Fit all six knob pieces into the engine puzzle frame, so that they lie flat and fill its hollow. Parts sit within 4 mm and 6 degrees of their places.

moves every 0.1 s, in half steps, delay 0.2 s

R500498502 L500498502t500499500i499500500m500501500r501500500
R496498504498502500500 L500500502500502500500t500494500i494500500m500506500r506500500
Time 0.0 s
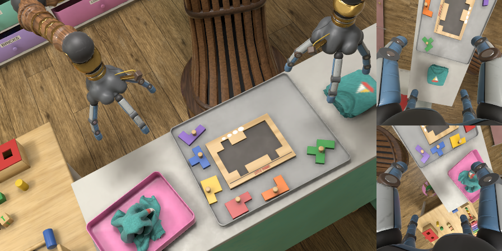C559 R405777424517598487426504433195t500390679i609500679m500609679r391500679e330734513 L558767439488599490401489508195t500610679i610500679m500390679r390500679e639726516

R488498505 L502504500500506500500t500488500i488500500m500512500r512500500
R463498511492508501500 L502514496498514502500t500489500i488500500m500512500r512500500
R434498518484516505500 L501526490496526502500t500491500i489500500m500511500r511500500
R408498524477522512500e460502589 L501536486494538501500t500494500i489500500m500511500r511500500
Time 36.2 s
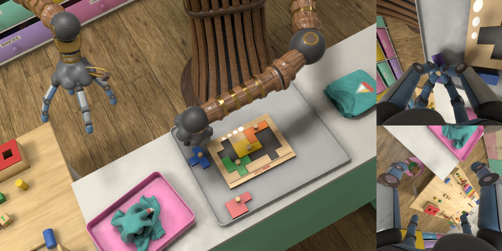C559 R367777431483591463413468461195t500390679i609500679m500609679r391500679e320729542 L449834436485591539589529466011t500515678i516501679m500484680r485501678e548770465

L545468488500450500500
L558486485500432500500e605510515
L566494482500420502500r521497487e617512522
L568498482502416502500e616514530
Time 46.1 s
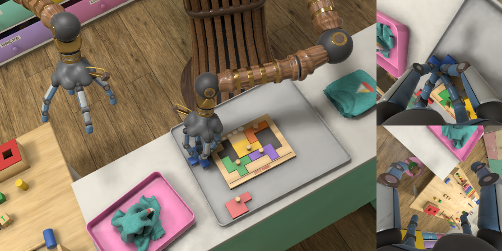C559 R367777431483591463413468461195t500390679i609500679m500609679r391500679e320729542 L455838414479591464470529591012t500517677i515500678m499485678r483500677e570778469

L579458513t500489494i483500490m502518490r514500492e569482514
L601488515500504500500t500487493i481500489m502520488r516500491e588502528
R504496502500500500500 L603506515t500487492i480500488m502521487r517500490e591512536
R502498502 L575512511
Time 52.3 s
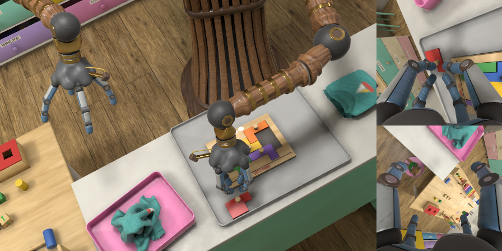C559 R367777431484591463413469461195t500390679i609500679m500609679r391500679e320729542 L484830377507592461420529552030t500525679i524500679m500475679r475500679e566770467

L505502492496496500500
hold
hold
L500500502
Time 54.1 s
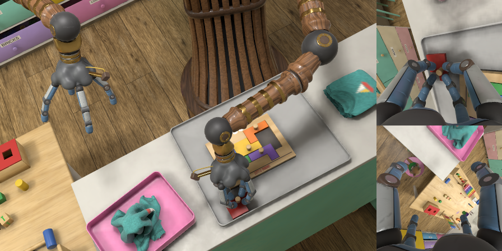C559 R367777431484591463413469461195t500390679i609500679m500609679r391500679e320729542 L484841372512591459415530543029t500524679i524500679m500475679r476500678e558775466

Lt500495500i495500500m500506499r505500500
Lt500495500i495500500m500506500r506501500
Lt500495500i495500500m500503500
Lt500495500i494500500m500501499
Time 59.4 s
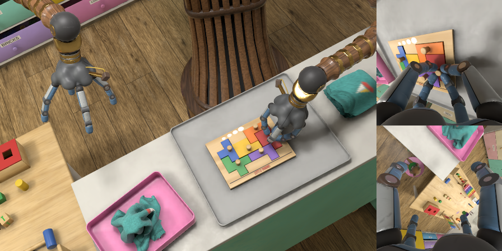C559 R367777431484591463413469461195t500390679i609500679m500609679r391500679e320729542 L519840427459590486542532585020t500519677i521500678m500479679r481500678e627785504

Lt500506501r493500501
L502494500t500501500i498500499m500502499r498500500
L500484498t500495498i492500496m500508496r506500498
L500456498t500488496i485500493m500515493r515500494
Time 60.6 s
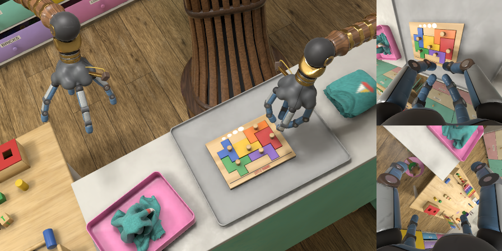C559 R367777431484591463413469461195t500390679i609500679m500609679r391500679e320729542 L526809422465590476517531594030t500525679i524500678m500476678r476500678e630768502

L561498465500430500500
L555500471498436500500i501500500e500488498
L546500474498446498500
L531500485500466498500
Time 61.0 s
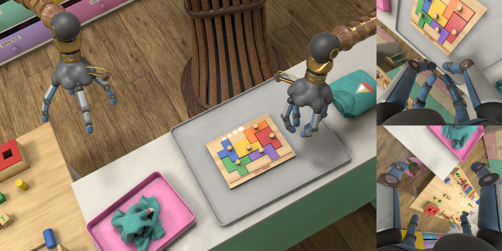C559 R367777431484591463413469461195t500390679i609500679m500609679r391500679e320729542 L540808414481590462467531589030t500525679i524500679m500475678r475500678e633766505

L515500493500482498500
L506498499
hold
hold
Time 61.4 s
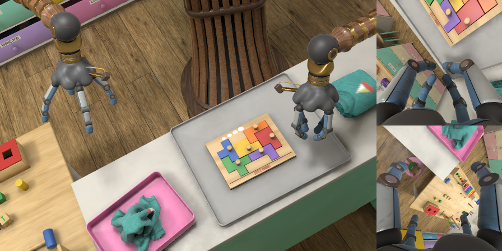C559 R367777431484591463413469461195t500390679i609500679m500609679r391500679e320729542 L546809410491590458447531579030t500525679i525500679m500475678r475500678e633764504

L502500502
hold
hold
hold
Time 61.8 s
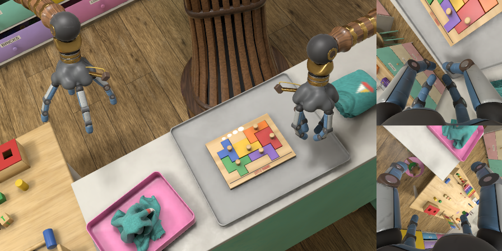C559 R367777431484591463413469461195t500390679i609500679m500609679r391500679e320729542 L546809410491590458447532579030t500525679i525500679m500475678r475500678e632764504

hold
hold
hold
hold
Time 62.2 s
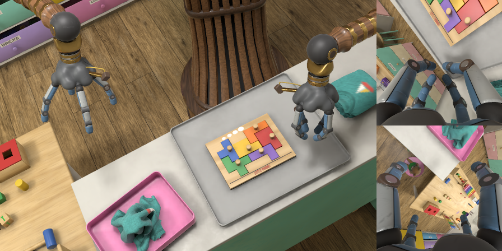C559 R367777431484591463413469461195t500390679i609500679m500609679r391500679e320729542 L546809410491590458447532579030t500525679i525500679m500475678r475500678e632764504

done
